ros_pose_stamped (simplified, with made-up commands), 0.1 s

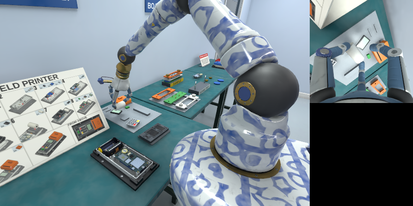R 608 -248 95, 35 -10 -93, 21 -96 18, 57, tips 0 -39 147, 27 15 145, -33 21 146. Base. Camera 149 385 469, 33 -83 -45, -93 -38 2
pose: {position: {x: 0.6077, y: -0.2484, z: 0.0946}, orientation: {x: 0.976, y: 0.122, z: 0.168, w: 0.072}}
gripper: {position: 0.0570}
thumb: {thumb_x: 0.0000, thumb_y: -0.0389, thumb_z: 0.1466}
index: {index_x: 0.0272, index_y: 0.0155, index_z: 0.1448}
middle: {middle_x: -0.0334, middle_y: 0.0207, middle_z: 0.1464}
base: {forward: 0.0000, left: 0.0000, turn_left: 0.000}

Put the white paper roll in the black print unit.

pose: {position: {x: 0.5843, y: -0.1945, z: 0.0983}, orientation: {x: 0.977, y: 0.117, z: 0.165, w: 0.069}}
gripper: {position: 0.0423}
thumb: {thumb_x: 0.0000, thumb_y: -0.0327, thumb_z: 0.1454}
index: {index_x: 0.0270, index_y: 0.0153, index_z: 0.1447}
middle: {middle_x: -0.0277, middle_y: 0.0125, middle_z: 0.1444}
base: {forward: 0.0000, left: 0.0001, turn_left: 0.000}
